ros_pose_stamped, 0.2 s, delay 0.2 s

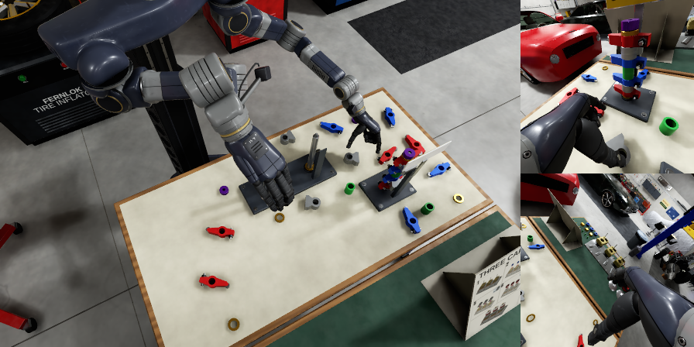R 570 -161 517, 0 0 -100, 100 0 0, 96, tips 15 -12 123, 21 106 124, 4 106 125, -13 107 122, -28 104 102. L 589 354 86, 23 -41 -88, -87 -49 0, 64, tips 15 7 124, 15 -99 125, 6 -44 74, -10 -41 66, -21 -39 60. Base. Camera 783 -393 1094, -35 35 -87, 73 68 -2
right_pose: {position: {x: 0.5700, y: -0.1610, z: 0.5170}, orientation: {x: 0.707, y: 0.707, z: -0.002, w: 0.000}}
right_gripper: {position: 0.0960}
right_thumb: {thumb_x: 0.0149, thumb_y: -0.0120, thumb_z: 0.1231}
right_index: {index_x: 0.0211, index_y: 0.1056, index_z: 0.1242}
right_middle: {middle_x: 0.0039, middle_y: 0.1063, middle_z: 0.1253}
right_ring: {ring_x: -0.0126, ring_y: 0.1067, ring_z: 0.1216}
right_little: {little_x: -0.0281, little_y: 0.1044, little_z: 0.1022}
left_pose: {position: {x: 0.5894, y: 0.3537, z: 0.0863}, orientation: {x: 0.837, y: -0.491, z: 0.208, w: 0.121}}
left_gripper: {position: 0.0639}
left_thumb: {thumb_x: 0.0152, thumb_y: 0.0073, thumb_z: 0.1238}
left_index: {index_x: 0.0153, index_y: -0.0994, index_z: 0.1250}
left_middle: {middle_x: 0.0061, middle_y: -0.0437, middle_z: 0.0742}
left_ring: {ring_x: -0.0098, ring_y: -0.0405, ring_z: 0.0662}
left_little: {little_x: -0.0214, little_y: -0.0386, little_z: 0.0600}
base: {forward: 0.0000, left: 0.0000, turn_left: 0.000}

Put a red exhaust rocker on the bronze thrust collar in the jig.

right_pose: {position: {x: 0.5703, y: -0.1609, z: 0.5169}, orientation: {x: 0.707, y: 0.707, z: -0.001, w: 0.000}}
left_pose: {position: {x: 0.6085, y: 0.3758, z: 0.0826}, orientation: {x: 0.842, y: -0.482, z: 0.208, w: 0.120}}
left_gripper: {position: 0.0411}
left_thumb: {thumb_x: 0.0152, thumb_y: -0.0095, thumb_z: 0.1243}
left_index: {index_x: 0.0153, index_y: -0.0838, index_z: 0.1253}
left_middle: {middle_x: 0.0061, middle_y: -0.0438, middle_z: 0.0735}
left_little: {little_x: -0.0212, little_y: -0.0386, little_z: 0.0600}
base: {forward: -0.0001, left: 0.0001, turn_left: 0.000}
